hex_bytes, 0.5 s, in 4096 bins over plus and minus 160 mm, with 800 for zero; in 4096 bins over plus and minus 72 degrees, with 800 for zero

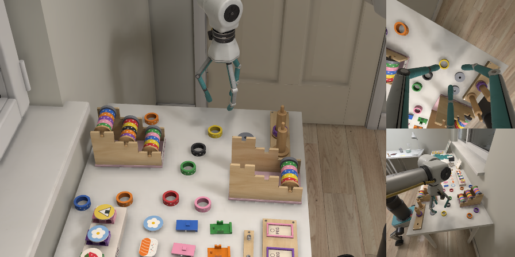R 66 996 1323, 1 100 -1, 99 -1 -14, 65, tips 0 -39 199, 34 20 199, -34 19 199. Base. Camera 1115, -1 64 77, 100 2 0

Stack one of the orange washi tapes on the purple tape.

89727D9738008008009FF800800800800800800800800800800800800
